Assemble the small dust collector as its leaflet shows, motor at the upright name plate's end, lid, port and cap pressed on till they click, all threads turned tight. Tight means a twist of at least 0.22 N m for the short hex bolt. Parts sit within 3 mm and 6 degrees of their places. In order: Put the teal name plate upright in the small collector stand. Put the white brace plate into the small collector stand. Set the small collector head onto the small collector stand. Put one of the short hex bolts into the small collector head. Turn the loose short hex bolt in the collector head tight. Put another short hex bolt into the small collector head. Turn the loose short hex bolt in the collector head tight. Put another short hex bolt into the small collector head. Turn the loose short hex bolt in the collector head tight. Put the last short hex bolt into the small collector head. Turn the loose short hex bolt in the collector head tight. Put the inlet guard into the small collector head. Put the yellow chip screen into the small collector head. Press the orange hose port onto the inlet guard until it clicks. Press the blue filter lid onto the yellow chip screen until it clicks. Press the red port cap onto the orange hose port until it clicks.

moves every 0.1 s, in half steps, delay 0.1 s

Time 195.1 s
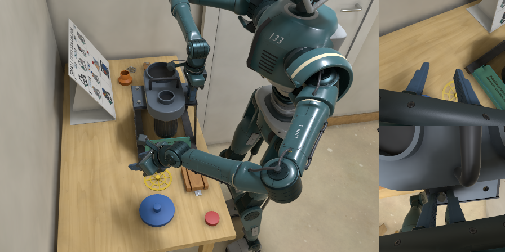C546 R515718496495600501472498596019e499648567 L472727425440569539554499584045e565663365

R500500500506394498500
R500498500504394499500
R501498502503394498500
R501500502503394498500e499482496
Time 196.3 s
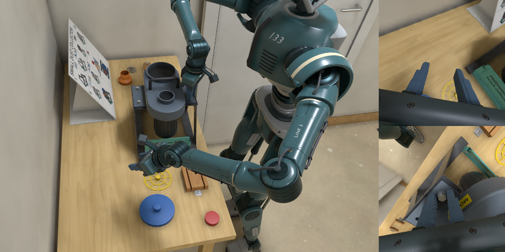C546 R515718496495600501457499410019e498639564 L472727426440569539554499584045e565663365

R500498500503394498500
R501502502503392498500e501486494
R500502500506394498500
R499498498506396498500
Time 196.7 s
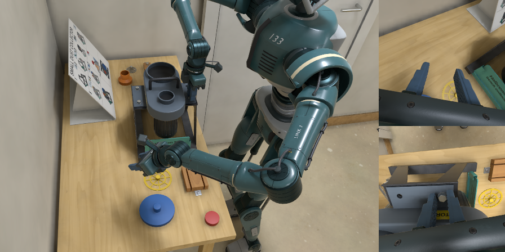C546 R515718496495600501545503411019e498636564 L472727425440569539554499584045e565663365

R500500500503398498500
R500500500502416499500
R500500500503440500490e500488493
R500500500503468500500
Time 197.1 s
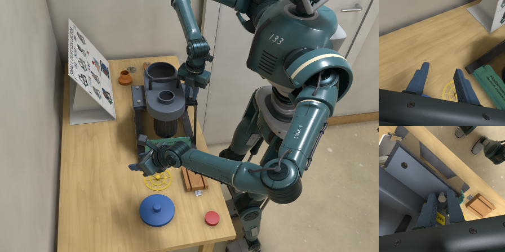C546 R515718496495600501593505464019e499635563 L472727425440569539554499584045e565663365

R500500500
hold
R500500500500500500500
R500500500500500500496
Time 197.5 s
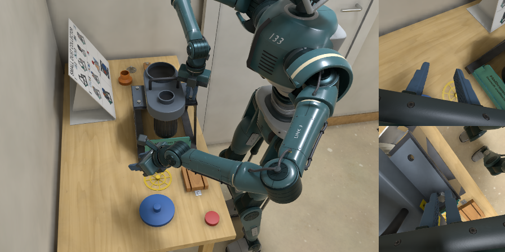C546 R515718496495600501597505478012e498633562 L472727425440569539554499584045e565663365

R500500500500504500500
R500500500498522501500
R500500500498546501500
R498500501497574502500
R498500501497596502500
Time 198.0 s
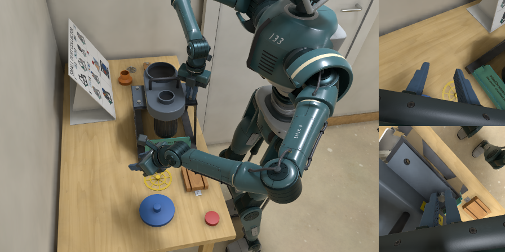C546 R515718496495600501592505461012e498634562 L472727425440569539554499584045e565663365

R498500501497604502500e500508503
R498500501495606503500
R498500501495606503500
R498500501497606502500
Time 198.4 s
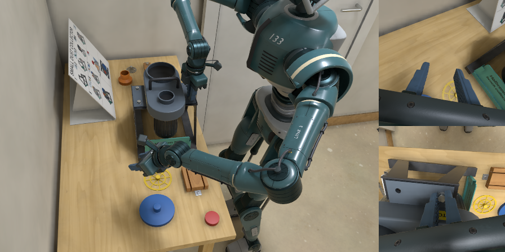C546 R515718496495600501540503408012e498636563 L472727425440569539554499584045e565663365

R498500501496606501500e501508504
R498500501495608503500
R498500501495606503500
R498500501497606502500
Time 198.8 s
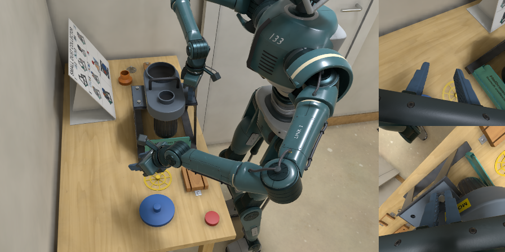C546 R515718496496600502462500408012e498639564 L472727425440569539554499584045e565663365

R500500503497606502500
R500500503495608503500e502510506
R500500503495606503500
R500500503497606502500
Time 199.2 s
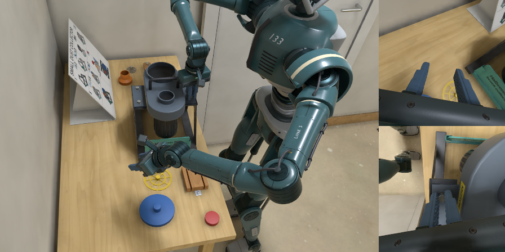C546 R515718496496600502411497454012e498642565 L472727425440569539554499584045e565663365

R500500503497608502500
R500500503495606503500e501508504
R500500503495606503500
R500500503497606502500
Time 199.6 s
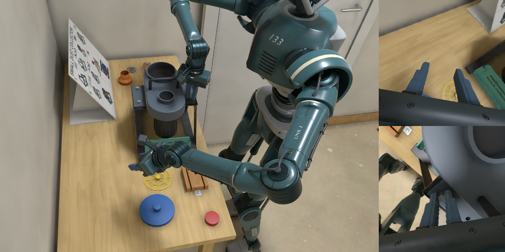C546 R515718496496600501409496542012e499645566 L472727425440569539554499584045e565663365

R500500503497608502500
R501500502497606502500
R501500502497606502500e501512502
R501500502497608502500
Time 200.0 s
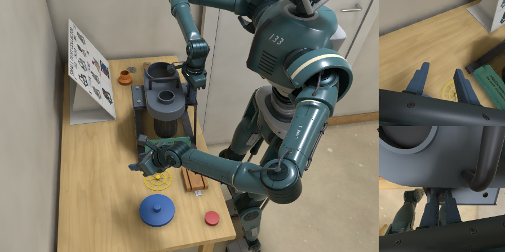C546 R515718496496600501467498594012e499649568 L472727425440569539554499584045e565663365

R501500502497608502500
R501500502496602501500e502510503
R500500500496582501500
R500500500497560502510
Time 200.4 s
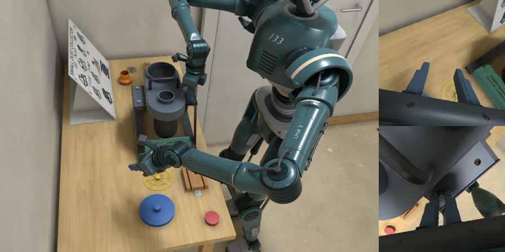C546 R515718496496600501545501589012e500651568 L472728425440569539554499584045e565663365

R500500500498532501507
hold
R500500500500502500500
hold
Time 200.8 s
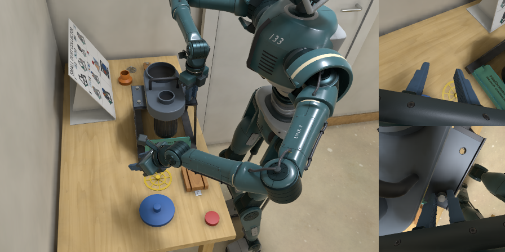C546 R515718496496600501568502573019e500653568 L472727425440569539554499584045e565663365

hold
R500500500500476500500
R500500500502450499500
R500500500503426498500
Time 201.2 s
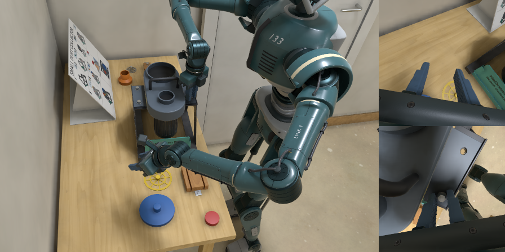C546 R515718496495600501563502578019e500653568 L472727425440569539554499584045e565663365

R500500500503406498500
R500500500504396499500e497480495
R500500500504394499500
R500498500503392498500
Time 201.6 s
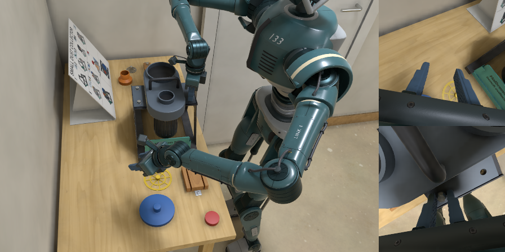C546 R515718496496600501503499600019e499650568 L472727425440569539554499584045e565663365

R500500500503394498500
R500500500504394499500e497478492
R500500500506394498500
R500498500506394498500
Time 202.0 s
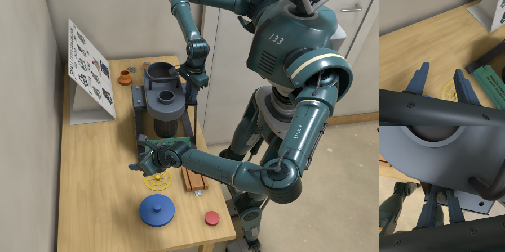C546 R515718496496600501429496571019e499646567 L472727425440569539554499584045e565663365

R500500500503394498500
R500500500503394498500
R500500500503396498500e500484493
R500500500505394497500
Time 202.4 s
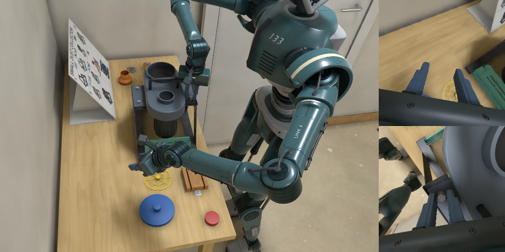C546 R515718496496600501400496498019e499644566 L472727425440569539554499584045e565663365

R500500500506394498500
R500500500504392499500
R500500500503394498500e499482496
R500500500503394498500
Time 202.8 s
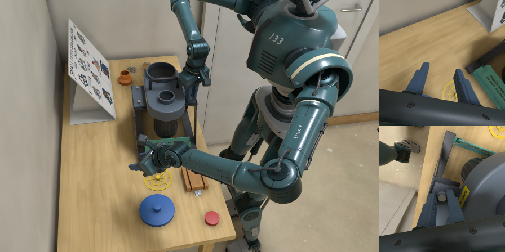C546 R515718496495600502433498426019e498641565 L472727425440569539554499584045e565663365

R500500500506394498500
R500500500506394498500
R500500500503394498500
R500500500503394498500
